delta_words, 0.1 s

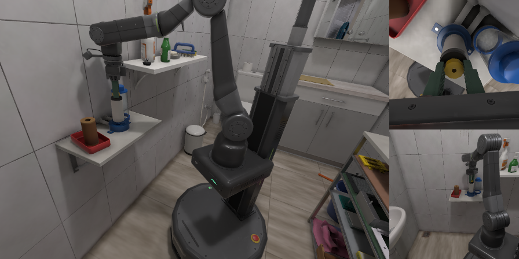R -300 278 747, 0 100 0, -28 0 96, 27. Base. Camera 443, 5 49 87, 99 -11 0

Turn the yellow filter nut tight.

R left 1 near 1 cw 2 open 12 B500500500
